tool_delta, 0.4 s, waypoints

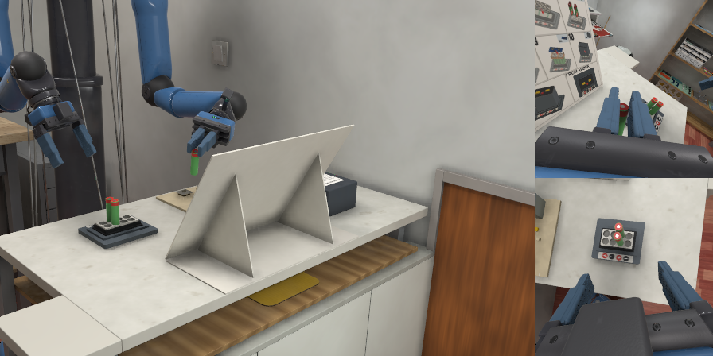R -429 388 1323, 48 84 -24, -46 0 -89, 94. L -154 372 1371, -33 28 -90, -94 -19 28, 17. Base. Camera 562, 1 31 95, 100 -4 0

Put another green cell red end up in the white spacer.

L500609606492531523483 B500500500
